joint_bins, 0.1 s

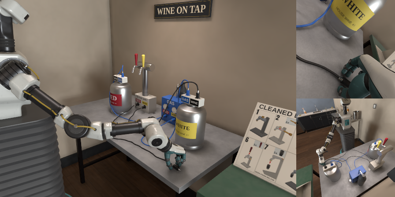R joints 43 36 50 45 -55 -34, 595 -550 756, 8 -8 -99, 99 10 7, 31, tips 16 24 124, 24 70 125, 6 69 125, -10 40 66, -21 39 59. Torso joints 282. Base. Camera 47 -1201 1363, 50 81 -32, 85 -52 1

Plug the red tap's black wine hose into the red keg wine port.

128 128 128 128 128 128 76 128 130 128 128 126 128 128 127 128 128 128 128 128 128 128 128 128 128 128
